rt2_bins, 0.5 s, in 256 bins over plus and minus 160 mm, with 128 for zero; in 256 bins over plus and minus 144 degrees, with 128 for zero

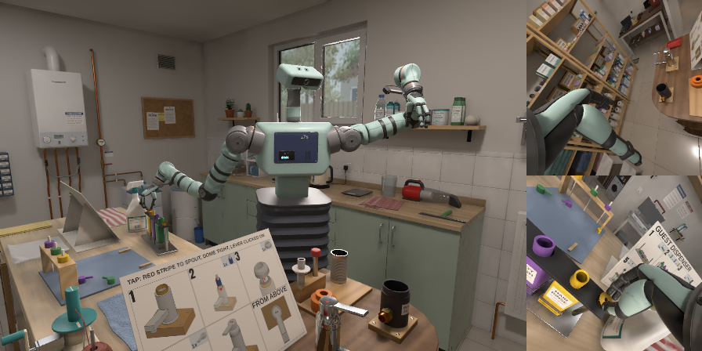R -192 -686 153, 0 -1 -100, 47 -88 1, 12, tips 12 27 104, 17 51 105, 3 51 104. L 318 372 559, 0 -1 -100, -100 0 0, 81, tips 13 10 103, 18 -89 104, 3 -90 105. Base. Camera 1360 -246 571, -98 9 -17, 9 100 -1

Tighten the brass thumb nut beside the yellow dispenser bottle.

0 128 126 128 128 128 72 211 128 128 128 128 128 128 128 129 128 129 127 128 128 128 128 0 128 128 128 128 128 128 128 128 128 128 128 128
